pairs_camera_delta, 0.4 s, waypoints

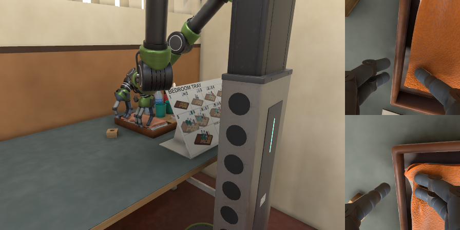R -281 6 1249, -11 98 16, 63 -6 77, 34, tips 0 -26 146, 12 25 146, -12 25 147. L -142 45 1136, -12 98 17, 63 -6 78, 35, tips 0 26 146, 12 -26 146, -12 -26 147. Base. Camera 448, 0 -95 -31

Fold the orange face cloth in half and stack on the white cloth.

R: position x=+6 y=-1 z=+8 rotation rx=+0.0 ry=+0.0 rz=+0.1 grip=+2 thumb thumb_x=+0 thumb_y=+0 thumb_z=+0 index index_x=+0 index_y=+2 index_z=+1 middle middle_x=+0 middle_y=+2 middle_z=+0 | L: position x=+3 y=+0 z=+4 grip=+1 thumb thumb_x=+0 thumb_y=+1 thumb_z=+0 index index_x=+0 index_y=+0 index_z=+0 middle middle_x=+0 middle_y=+0 middle_z=+0 | base forward=+0 left=+0 turn_left=+0.0
